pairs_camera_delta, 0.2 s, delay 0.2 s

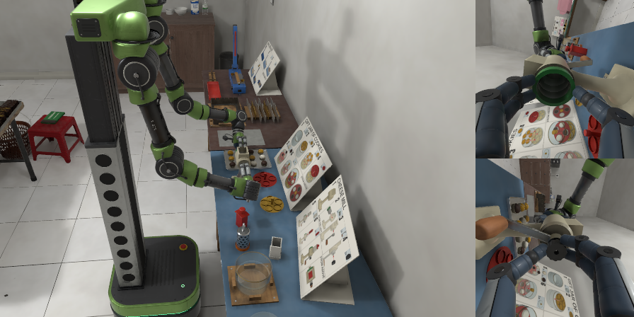R 31 52 1712, -12 -59 80, -10 -79 -60, 17, tips 0 -17 143, 12 16 144, -12 17 146. L 18 -30 1826, 12 58 -81, -17 81 55, 50, tips 0 33 145, 12 -34 146, -12 -33 146. Base. Camera 1961, 3 -81 -58

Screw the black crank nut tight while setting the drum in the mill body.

R: position x=+1 y=+1 z=-1 rotation rx=-7.7 ry=-33.0 rz=+44.8 grip=-15 thumb thumb_x=+0 thumb_y=+28 thumb_z=-16 index index_x=+0 index_y=-21 index_z=-9 middle middle_x=+0 middle_y=-25 middle_z=-11 | L: position x=+0 y=-1 z=-1 rotation rx=+5.8 ry=+26.4 rz=-37.2 grip=-15 thumb thumb_x=+0 thumb_y=-34 thumb_z=-11 index index_x=+0 index_y=+30 index_z=-10 middle middle_x=+0 middle_y=+27 middle_z=-8 | base forward=+0 left=+0 turn_left=+0.0
